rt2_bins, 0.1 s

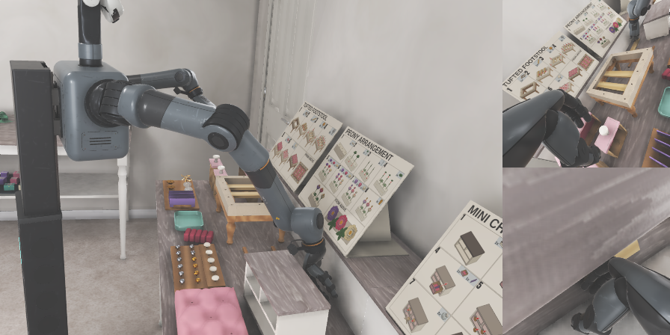R 568 -551 42, 30 -70 -65, 7 70 -72, 43, tips 17 17 124, 26 74 124, 6 78 124, -13 40 67. L 543 298 304, 0 -1 -100, -70 72 0, 42, tips 17 -17 123, 26 -76 125, 6 -76 124, -13 -41 66. Base. Camera -179 -1384 759, 47 83 -32, 88 -47 8

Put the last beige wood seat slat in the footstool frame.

0 126 135 128 127 129 127 130 128 128 128 128 128 128 128 128 128 128 128 128 128 128 128 128 128 128 144 128 128 128 128 128 128 128 128 128 128 128 128 128 128 128
